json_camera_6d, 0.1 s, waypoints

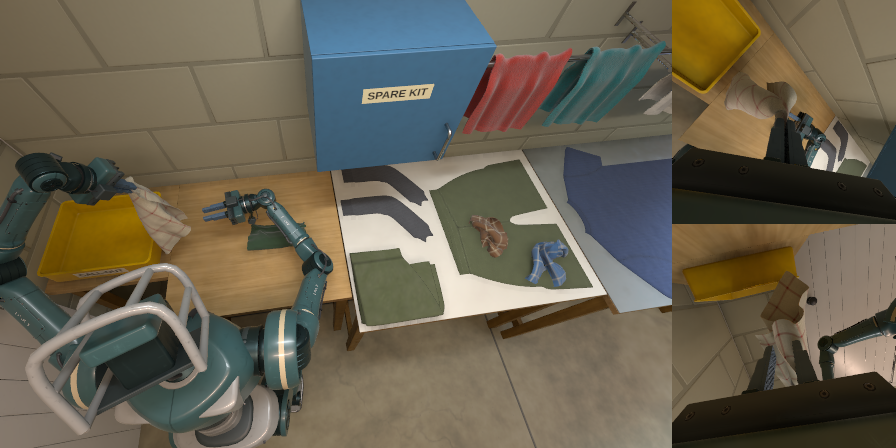R -443 -33 1036, -95 26 -14, 30 84 -45, 24. L -550 -97 801, 14 2 99, 73 -67 -9, 2. Base. Camera 1080, 2 -49 -87
{"right": {"position": [-0.443, -0.033, 1.036], "rotation": [0.000, 0.476, 0.879, 0.299, 0.839, -0.455], "gripper": 0.024}, "left": {"position": [-0.550, -0.097, 0.801], "rotation": [-0.666, -0.738, 0.108, 0.733, -0.675, -0.088], "gripper": 0.002}, "base": [0.000, 0.000, 0.000]}

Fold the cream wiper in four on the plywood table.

{"right": {"position": [-0.458, -0.039, 1.039], "rotation": [0.008, 0.475, 0.880, 0.341, 0.826, -0.449], "gripper": 0.024}, "left": {"position": [-0.551, -0.097, 0.801], "rotation": [-0.659, -0.744, 0.109, 0.738, -0.668, -0.092], "gripper": 0.000}, "base": [0.000, 0.000, 0.001]}
